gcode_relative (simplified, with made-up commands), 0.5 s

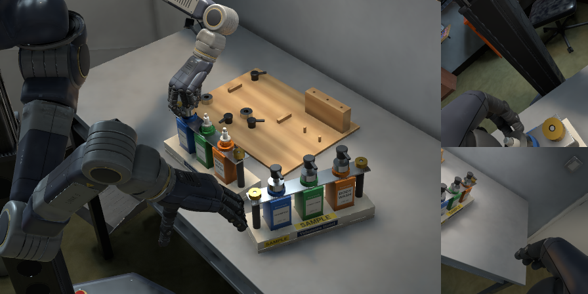R 271 -521 384, 0 0 -100, 98 20 0, 96, tips 15 -12 123, 21 106 124, 4 106 125, -13 107 122, -28 104 102. L 331 123 159, 0 0 -100, 90 44 0, 27, tips 15 -26 124, 24 -68 125, 6 -69 125, -10 -40 61, -21 -40 55. Base. Camera 212 -1287 1160, 11 77 -63, 98 -19 -7

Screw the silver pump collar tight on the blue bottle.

T1 G91 G1 X-0.3 Y-0.8 Z-0.3
T2 G91 G1 X0.5 Y-1.0 Z0.3 A0.0 B0.1 C-38.4 S33.7
T2 M100 (thumb) -0.2 20.5 5.0
T2 M100 (index) 1.1 -11.8 1.7
T2 M100 (middle) 0.1 -11.9 2.8
T2 M100 (ring) 0.2 0.2 0.7
T2 M100 (little) -0.9 0.2 0.7
